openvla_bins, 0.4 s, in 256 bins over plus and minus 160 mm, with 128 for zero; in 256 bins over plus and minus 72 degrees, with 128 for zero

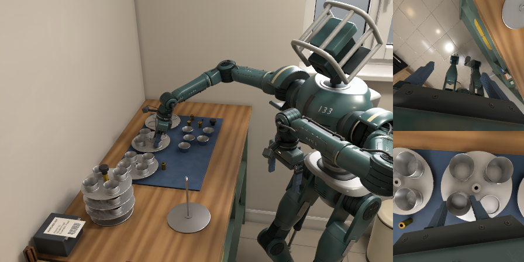R -184 43 1832, -30 83 47, -9 -52 85, 52. L 273 148 1271, 4 86 51, -46 -44 77, 110. Base. Camera 1021, -4 -86 -51

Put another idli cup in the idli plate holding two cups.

129 129 129 128 128 128 149 128 128 128 128 128 128 255 128 128 128
